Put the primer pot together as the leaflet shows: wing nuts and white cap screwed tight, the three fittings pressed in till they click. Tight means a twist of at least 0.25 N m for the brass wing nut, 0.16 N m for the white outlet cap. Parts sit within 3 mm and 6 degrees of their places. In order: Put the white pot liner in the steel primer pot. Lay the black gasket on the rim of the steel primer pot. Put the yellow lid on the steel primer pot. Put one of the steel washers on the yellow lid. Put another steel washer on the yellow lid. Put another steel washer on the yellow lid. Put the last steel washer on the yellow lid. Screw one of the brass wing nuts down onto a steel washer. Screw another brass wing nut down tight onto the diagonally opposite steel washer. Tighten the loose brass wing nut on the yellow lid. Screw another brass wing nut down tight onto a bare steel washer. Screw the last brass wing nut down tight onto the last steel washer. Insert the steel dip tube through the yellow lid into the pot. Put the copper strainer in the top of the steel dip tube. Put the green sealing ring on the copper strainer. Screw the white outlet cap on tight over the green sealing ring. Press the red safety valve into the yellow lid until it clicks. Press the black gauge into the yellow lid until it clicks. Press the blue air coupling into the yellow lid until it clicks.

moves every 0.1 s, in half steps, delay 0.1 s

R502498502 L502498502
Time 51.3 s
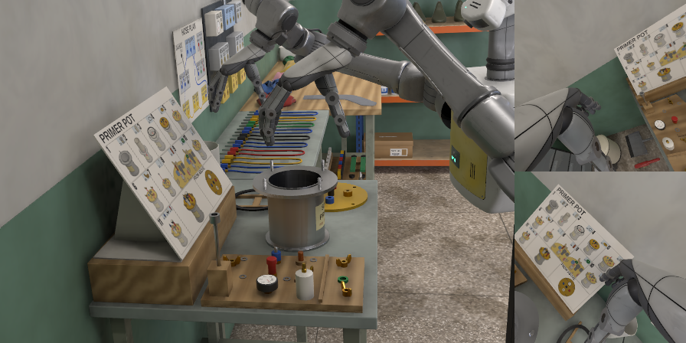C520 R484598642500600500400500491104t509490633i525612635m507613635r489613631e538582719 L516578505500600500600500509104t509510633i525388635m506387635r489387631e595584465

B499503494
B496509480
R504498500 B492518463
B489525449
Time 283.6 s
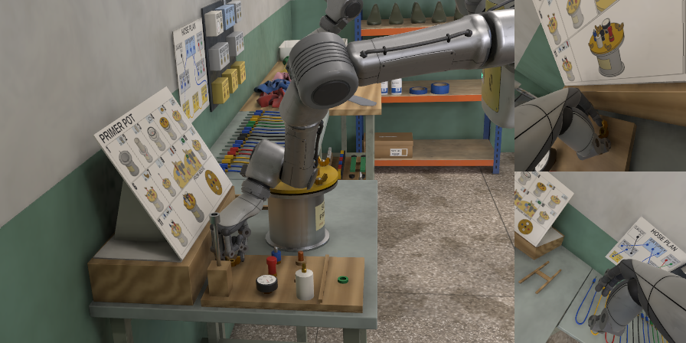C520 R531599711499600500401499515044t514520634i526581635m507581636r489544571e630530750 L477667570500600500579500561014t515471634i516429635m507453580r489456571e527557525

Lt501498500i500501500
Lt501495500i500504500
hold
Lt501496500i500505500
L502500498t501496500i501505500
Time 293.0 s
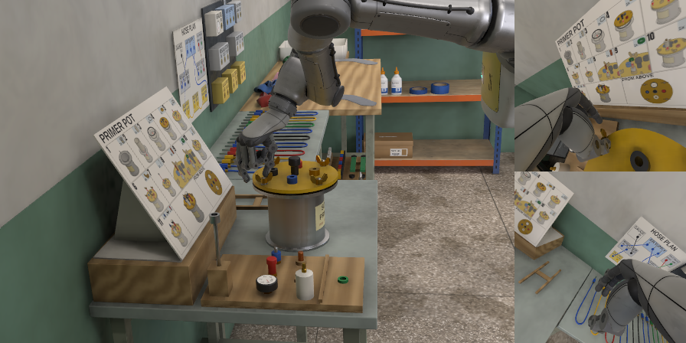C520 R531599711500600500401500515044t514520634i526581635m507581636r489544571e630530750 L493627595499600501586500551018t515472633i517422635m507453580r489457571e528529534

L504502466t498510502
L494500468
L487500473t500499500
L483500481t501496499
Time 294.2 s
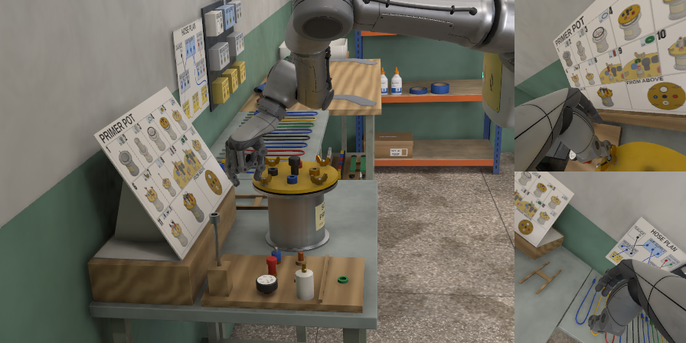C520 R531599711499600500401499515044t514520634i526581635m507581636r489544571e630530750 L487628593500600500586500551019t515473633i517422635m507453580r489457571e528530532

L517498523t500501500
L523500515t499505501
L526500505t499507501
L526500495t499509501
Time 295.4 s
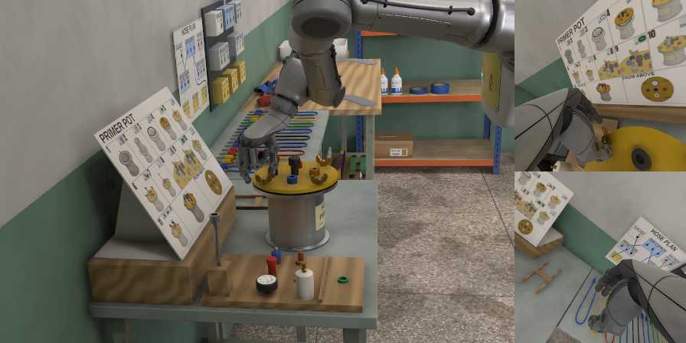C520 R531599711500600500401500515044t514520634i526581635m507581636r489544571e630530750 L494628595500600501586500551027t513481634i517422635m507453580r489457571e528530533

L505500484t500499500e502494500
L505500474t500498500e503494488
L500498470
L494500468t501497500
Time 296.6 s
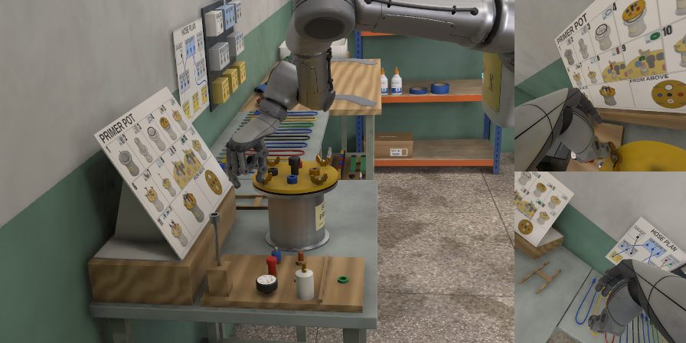C520 R531599711499600500401499515044t514520634i526581635m507581636r489544571e630531750 L488628590500600500586500551023t514477634i517422635m507453580r489457571e528530529

L502498528t501495499
L508498528e496502532
L517498523t500502500
L521498515t499505501
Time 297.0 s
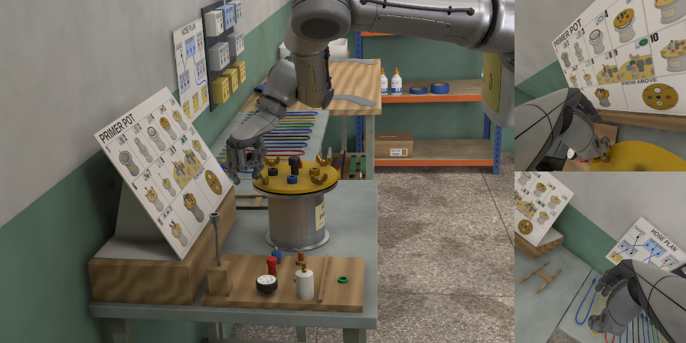C520 R531599711500600500401500515044t514520634i526581635m507581636r489544571e630530750 L488628596500600500586500551014t516468633i517422635m507453580r489457571e528530534

L526500505t499507501
L526500497t499509501
L525500489t498510501
L521500481t498511502
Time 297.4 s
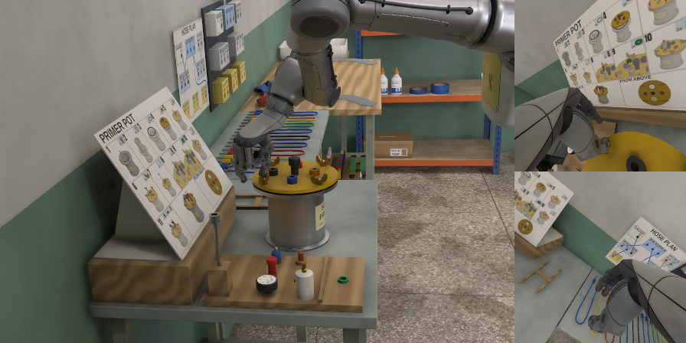C520 R531599711500600500401500515044t514520634i526581635m507581636r489544571e630530750 L492628597500600501586500551016t515470633i517422635m507453580r489457571e527530535

L517502473t498511502
L514502471t498512502
L515502481t498512501
L514500495t500504501i500501500
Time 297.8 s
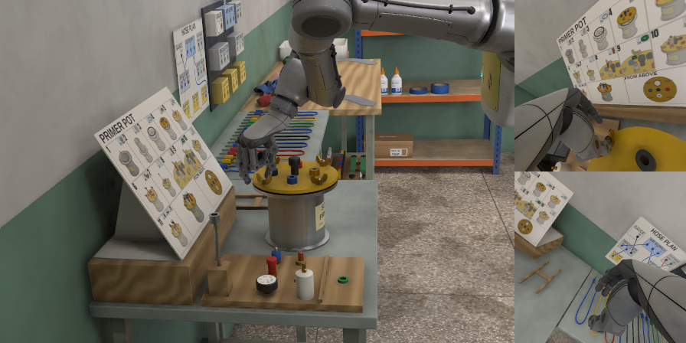C520 R531599711500600500401500515044t514520634i526581635m507581636r489544571e630530750 L494628593500600501586500551024t514478635i517422635m507453580r489457571e528529531

L510492507i500505500
L507492510i500508500e501490520
L509492511t500499499i500510500e501492518
L509494511t501487498i500507499
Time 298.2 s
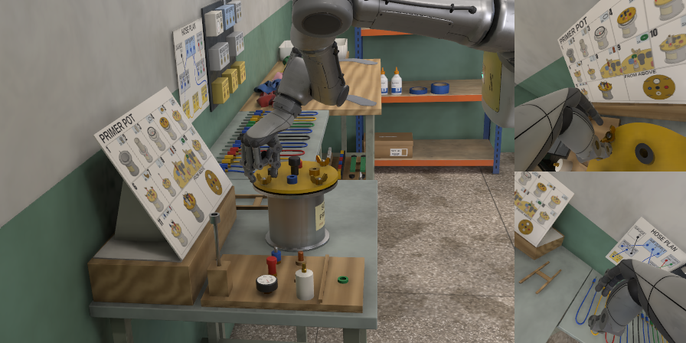C520 R531599711500600500401500515044t514520634i526581635m507581636r489544571e630530750 L496627594500600501586500551021t514478635i517428635m507453580r489457571e528528532

L508494506t501497500i500501500
L506498502t501495500i500501500
L506498500t500498501
Lt501495500
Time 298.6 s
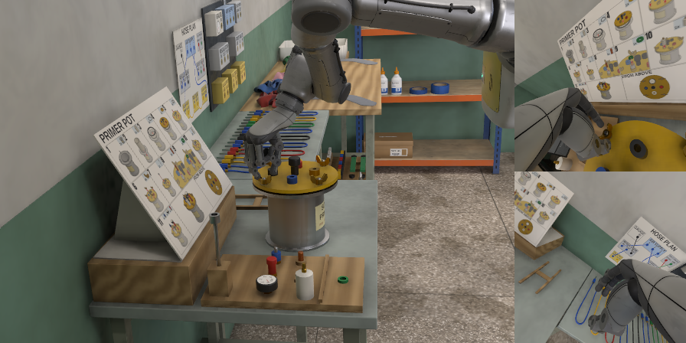C520 R531599711499600500401499515044t514520634i526581635m507581636r489544571e630531750 L497626596500600500586500551013t515472634i517432635m507453580r489457571e528528534

Lt501495500
Lt501491498i501509498
L500500496t500499500i500501500
L500504496500504500500t500497499i500503499
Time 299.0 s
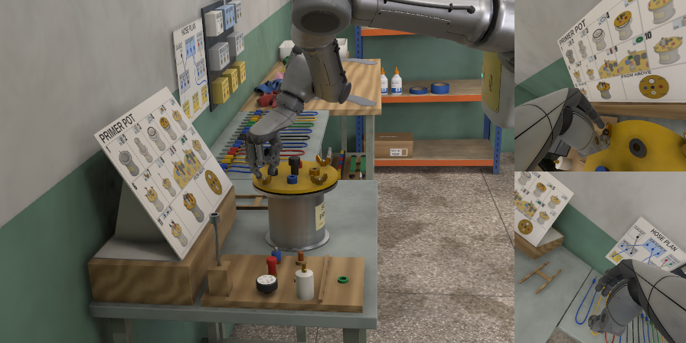C520 R531599711499600500401500515044t514520634i526581635m507581636r489544571e630531750 L497626596500600500586500551003t516464634i517437635m507453580r489457571e528528534

L502510498498512500500t499502501i499496501
L502508498498524500500
L502504498500536500500
L502502496502552500500i500498500e504502454
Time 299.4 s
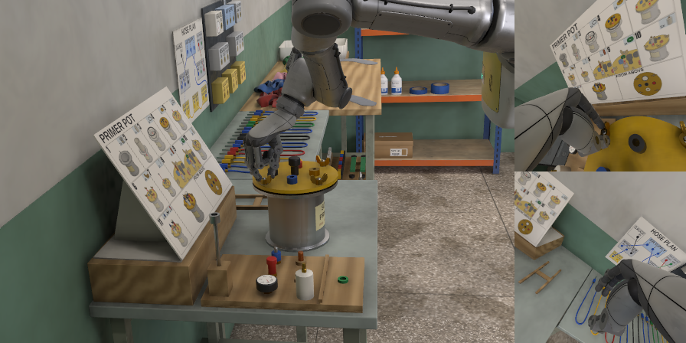C520 R531599711500600500401500515044t514520634i526581635m507581636r489544571e630531750 L497628597500600499592500540005t516466634i517435635m507453580r489457571e528529533

L502502494502566500500i500499500
L502500494502572500500i500499500e511500439
L502500496502570500500
L502498496502566500500e515498447
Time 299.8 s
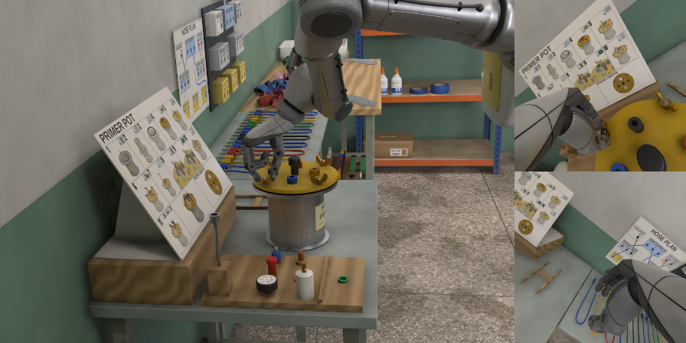C520 R531599711499600500401500515044t514520634i526581635m507581636r489544571e630530750 L497628596500600499600500493007t516466635i517433635m507453580r489457571e530528522

L502498496502564500500
L502498496502560500500
L502498496502556498500i500501500
L500498496502552498500t500499499
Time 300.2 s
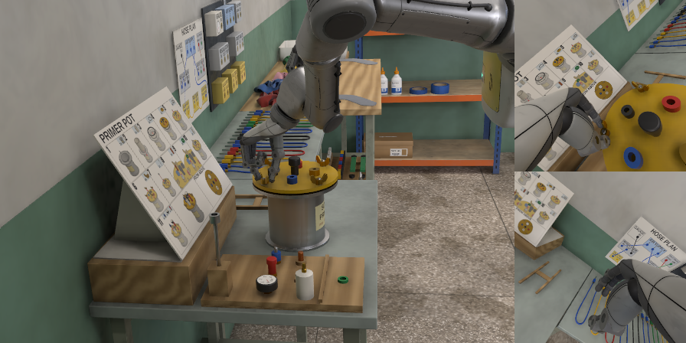C520 R531599711499600500401499515044t514520634i526581635m507581636r489544571e630530750 L497628596499600499587500450007t516466635i517432635m507453580r489457571e533528512

L500498496502550500500e507490490
L500498498502548500500i500502500
L500496498500546498500t500499500
L500498496500542498500
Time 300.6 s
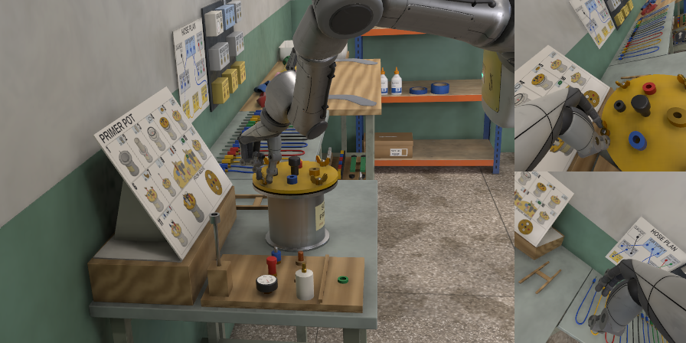C520 R531599711499600500401499515044t514520634i526581635m507581636r489544571e630530750 L497628596499600499563500422007t516466634i516433636m507453580r489457571e535525509

L502498496502536500500
L502498498502522500500
hold
Li500503499
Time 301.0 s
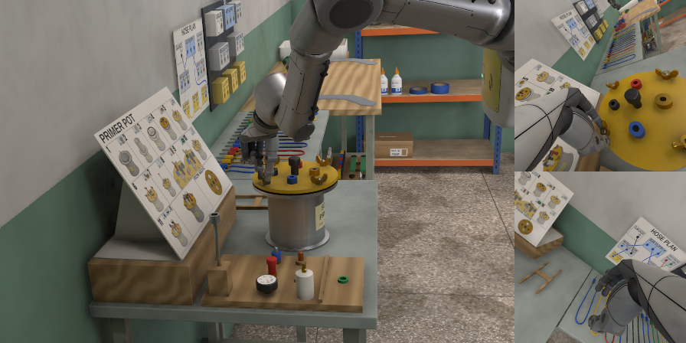C520 R531599711500600500401500515044t514520634i526581635m507581636r489544571e630530750 L497628596499600500545500411007t516466634i516432636m507453580r489457571e535523510

Lt500498500
L502498498500504500500
L502498496500514500500
L500498496500524500500
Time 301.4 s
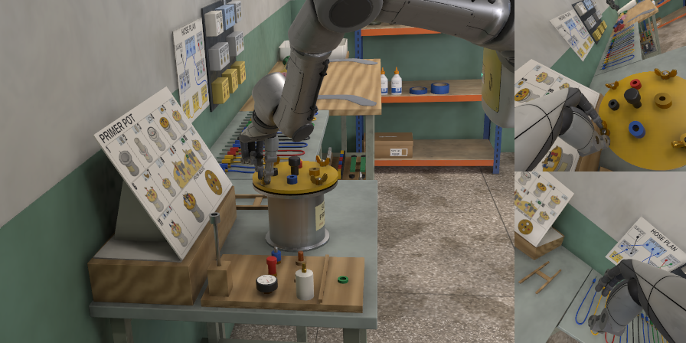C520 R531599711499600500401500515044t514520634i526581635m507581636r489544571e630530750 L497628596499600500543500410007t516466635i516433636m507453580r489457571e535523510

L500498498500530500500
L500498498500534500500i500504499
L500498498500534500500
L500498498500534500500
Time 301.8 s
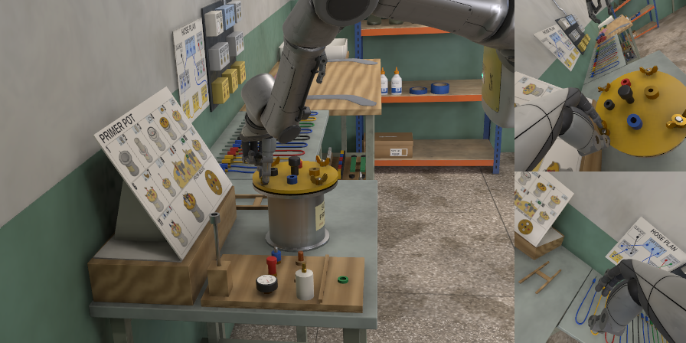C520 R531599711499600500401499515044t514520634i526581635m507581636r489544571e630530750 L497628596499600500521500402007t516466635i516433636m507453580r489457571e534521513

L500498498500532500500
L500498498500532498500i501504498
L500498498500534498500
L502498498500534500500e491510526
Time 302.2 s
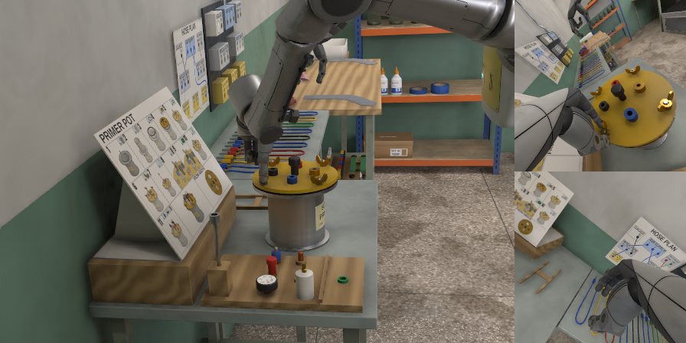C520 R531599711499600500401499515044t514520634i526581635m507581636r489544571e630530750 L497628596500600500497500400007t516466635i516432635m507453580r489457571e533520518

L502498498500534500500i501505499e489522517
L502498498500532500500
L500498498500520500500e491520512
Lt501498499i501506499
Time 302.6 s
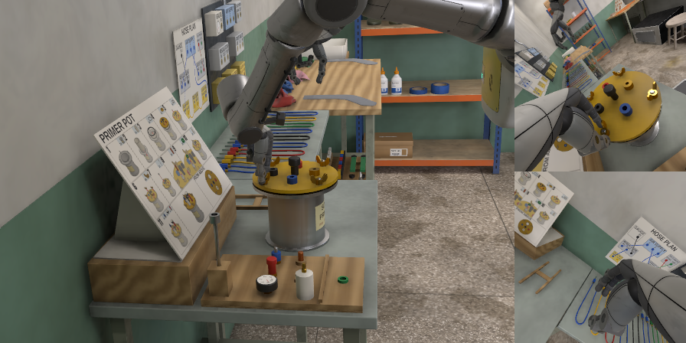C520 R531599711500600500401500515044t514520634i526581635m507581636r489544571e630530750 L496628596499600500475500403007t516466635i516432635m507453580r489457571e531522522

hold
Li501506499
L502498498500504500500
L502498498500514500500i501506498e493514510
L500498498500526500500i501507498e491526510
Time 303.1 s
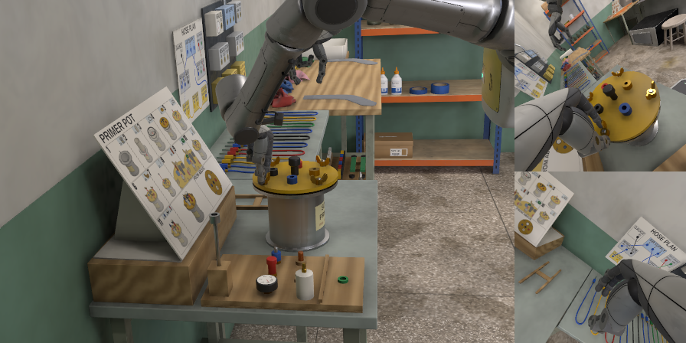C520 R531599711499600500401499515044t514520634i526581635m507581636r489544571e630530750 L496628596500600500473500404007t516466634i516432636m507453580r489457571e531523522

L500498498500532500500t501497499e489532513
L502498498500534500500e489532515
L502498498500534500500e489534517
L500498498500534500500e489536519
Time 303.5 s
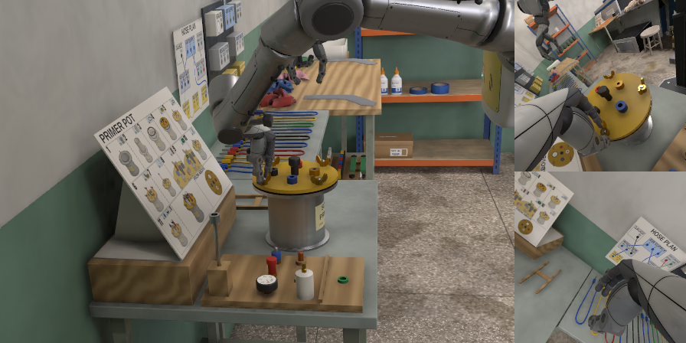C520 R531599711499600500401499515044t514520634i526581635m507581636r489544571e630530750 L496628596500600500454500411007t516466634i516432636m507453580r489457571e530528523

L500496498500536500500t500498500i501506499e491536518
L502498498500536500500t500495499i501508498m500500499r500500499
L502498500498536500500t501491498i502512497m500500496r500500497e490528534
L502498500498536500500t501493498i502510497
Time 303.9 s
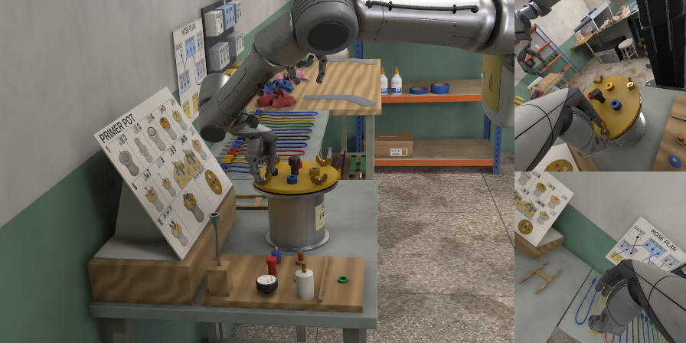C520 R531599711499600500401499515044t514520634i526581635m507581636r489544571e630530750 L496628596500600500434500425007t516466634i516431636m507453580r489457571e528534526

L502498500500536500500t500495499i501509498m500500496r500500497
L502498500500532500500t500496499i501507498m500500497r500500497
L504498500500522500500t500497499m500500497r500499497
Lt500498499i501507498
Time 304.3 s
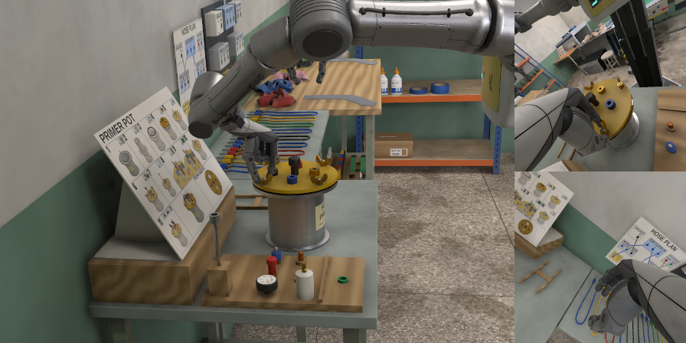C520 R531599711500600500401500515044t514520634i526581635m507581636r489544571e630530750 L496628596500600500419500441007t516465634i516430636m507453575r489457567e527537531

Lt500498500i501506499m499500500r500499500
Lt500496499i501508498m500500501
L504498500500498502500t500494499i501510498
L504498500500470502500t500497499i501507498m500500502r500500501
